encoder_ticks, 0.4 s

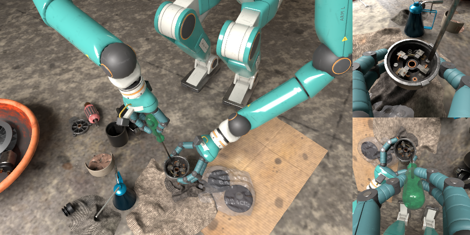R joints 105 39 -77 94 71 -71 161, 504 24 266, -11 18 -98, 11 -98 -19, 13, tips 0 -15 145, 12 12 145, -12 18 146. L joints 42 29 -40 74 -104 -12 -144, 494 85 81, 72 -49 -49, -57 -82 -2, 72, tips 0 46 145, 12 -43 146, -12 -43 146. Torso joints 20. Camera 828 325 846, -51 -36 -78, -54 84 -4
3237,2496,1175,3116,2861,1237,3884,13,0,-15,145,12,12,145,-12,18,146,2522,2381,1592,2891,864,1913,404,72,0,46,145,12,-43,146,-12,-43,146,20

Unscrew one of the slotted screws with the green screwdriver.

3235,2493,1174,3111,2858,1239,3879,0,0,12,131,12,-7,136,-12,-10,132,2522,2381,1593,2892,864,1913,404,58,0,12,138,12,-14,142,-12,-15,141,20
